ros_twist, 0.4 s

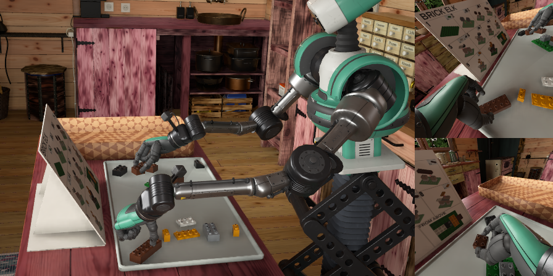R 635 -104 69, 53 36 -77, 56 -83 0, 15, tips 15 25 124, 15 65 125, 7 44 65, -9 41 58, -21 40 53. L 606 331 57, -18 -30 -94, -85 53 -1, 29, tips 15 -16 124, 15 -77 125, 6 -43 74, -10 -40 66, -22 -39 59. Base. Camera 556 1507 711, -8 -95 -32, -100 7 4

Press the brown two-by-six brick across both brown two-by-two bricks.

right_twist: {linear: {x: -0.153, y: -0.028, z: -0.001}, angular: {x: 0.02, y: -0.01, z: 0.45}}
right_gripper: {position: 0.001}
right_thumb: {thumb_x: 0.000, thumb_y: 0.000, thumb_z: 0.000}
right_index: {index_x: 0.000, index_y: 0.000, index_z: 0.000}
right_middle: {middle_x: 0.000, middle_y: 0.003, middle_z: -0.005}
right_ring: {ring_x: -0.002, ring_y: 0.002, ring_z: -0.002}
right_little: {little_x: 0.000, little_y: 0.001, little_z: -0.003}
left_twist: {linear: {x: 0.000, y: 0.000, z: 0.000}, angular: {x: 0.00, y: 0.00, z: 0.00}}
left_gripper: {position: 0.029}
left_thumb: {thumb_x: 0.000, thumb_y: 0.000, thumb_z: 0.000}
left_index: {index_x: 0.000, index_y: 0.000, index_z: 0.000}
left_middle: {middle_x: 0.000, middle_y: 0.000, middle_z: 0.000}
left_ring: {ring_x: 0.000, ring_y: 0.000, ring_z: 0.000}
left_little: {little_x: 0.000, little_y: 0.000, little_z: 0.000}
cmd_vel: {linear: {x: 0.000, y: 0.000}, angular: {z: 0.000}}
